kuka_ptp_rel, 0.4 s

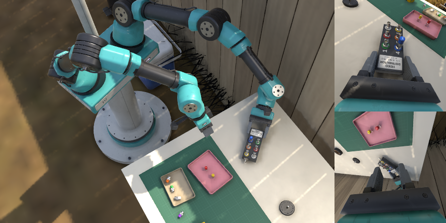R joints -23 40 96 -36 38 -22, 700 -49 200, 32 7 -94, -89 36 -28, 40. L joints 5 66 54 55 55 71, 833 133 31, 33 -84 -43, -93 -36 0, 60. Camera 1122 -541 1585, -37 29 -88, 74 67 -10

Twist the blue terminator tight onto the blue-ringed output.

L: PTP_REL {A1 0.12, A2 0.41, A3 -0.16, A4 0.13, A5 -0.06, A6 -0.32}
L: GRIP(49.9)
